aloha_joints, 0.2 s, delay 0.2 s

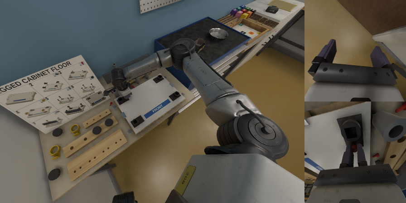R joints 85 40 -103 93 -95 74 -20, 553 -218 899, 0 -2 -100, 96 -27 1, 14. L joints 24 -10 138 46 6 10 139, 79 361 393, -31 43 -84, 93 31 -19, 94. Torso joints 341. Base. Head -51 62. Camera 201 -50 1471, 30 -37 -88, -78 -63 0
[0.416, -0.177, 2.408, 0.810, 0.102, 0.168, 2.430, 1.00, 1.486, 0.694, -1.805, 1.625, -1.665, 1.300, -0.345, 0.14, 0.341, 0.000, 0.000, 0.000, -0.893, 1.081]

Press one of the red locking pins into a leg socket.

[0.414, -0.178, 2.408, 0.809, 0.103, 0.168, 2.431, 1.00, 1.479, 0.695, -1.811, 1.628, -1.685, 1.291, -0.329, 0.08, 0.341, 0.000, 0.000, 0.000, -0.891, 1.081]
